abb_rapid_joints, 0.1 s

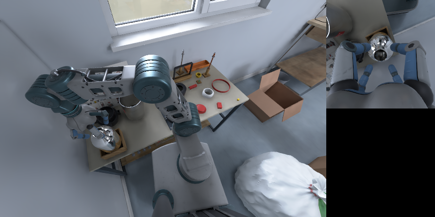R joints -7 -78 21 81 0 78 -43, 262 432 279, 0 -1 -100, -62 79 -1, 76, tips 0 -48 158, 47 0 157, 0 48 158, -47 0 158. Torso joints 585. Base. Camera 9 154 783, 53 -8 -84, -14 -99 0
MoveAbsJ [-7.0,-77.6,21.2,81.3,-0.4,78.1,-42.9], vmax, fine, tool0;
g_MoveTo 76.1;
Set_thumb [0.0,-47.5,157.6];
Set_index [47.4,0.0,157.3];
Set_middle [0.0,47.5,157.7];
Set_ring [-47.3,0.0,157.7];
Set_torso [585.2];
Set_base [0.0,0.0,0.0];

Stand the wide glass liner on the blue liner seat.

MoveAbsJ [-8.5,-76.4,23.7,80.1,0.2,76.4,-43.3], vmax, fine, tool0;
g_MoveTo 76.4;
Set_thumb [0.0,-47.7,157.7];
Set_index [47.7,0.0,157.3];
Set_middle [0.0,47.8,157.7];
Set_ring [-47.6,0.0,157.7];
